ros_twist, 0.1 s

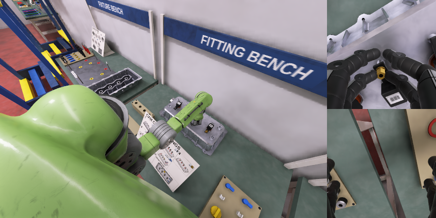R 147 -494 167, 0 0 -100, 42 91 0, 126, tips 18 -74 147, 18 74 147, -18 74 147, -18 -74 147. L 548 122 102, 0 0 -100, 61 79 0, 2, tips 18 9 147, 18 -9 147, -18 -13 147, -18 13 147. Base. Head 38 53. Camera 90 44 805, 47 37 -80, 61 -79 0

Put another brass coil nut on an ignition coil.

right_twist: {linear: {x: 0.000, y: 0.000, z: 0.000}, angular: {x: 0.00, y: 0.00, z: 0.00}}
right_gripper: {position: 0.126}
right_thumb: {thumb_x: 0.000, thumb_y: 0.000, thumb_z: 0.000}
right_index: {index_x: 0.000, index_y: 0.000, index_z: 0.000}
right_middle: {middle_x: 0.000, middle_y: 0.000, middle_z: 0.000}
right_ring: {ring_x: 0.000, ring_y: 0.000, ring_z: 0.000}
left_twist: {linear: {x: 0.026, y: 0.016, z: -0.011}, angular: {x: 0.05, y: -0.27, z: -1.97}}
left_gripper: {position: 0.000}
left_thumb: {thumb_x: 0.000, thumb_y: 0.010, thumb_z: 0.000}
left_index: {index_x: 0.000, index_y: 0.000, index_z: 0.000}
left_middle: {middle_x: 0.000, middle_y: 0.000, middle_z: 0.000}
left_ring: {ring_x: 0.000, ring_y: 0.000, ring_z: 0.000}
cmd_vel: {linear: {x: 0.000, y: 0.000}, angular: {z: 0.00}}
head: {pan: 0.00, tilt: 0.00}
